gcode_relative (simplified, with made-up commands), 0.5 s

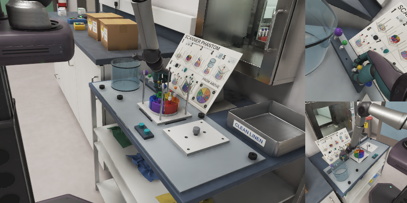R 586 233 817, 4 4 -100, 80 59 6, 21, tips 15 29 125, 24 65 126, 6 65 126, -10 40 66, -21 39 60. Base. Camera 48 -814 1317, 39 81 -44, 91 -41 6

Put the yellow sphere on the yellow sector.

G91 G1 X0.0 Y0.0 Z0.0 A0.0 B0.0 C0.0 S0.0
M100 (thumb) -0.2 9.6 0.3
M100 (index) -0.2 -13.4 0.6
M100 (middle) 0.0 -11.9 -0.2
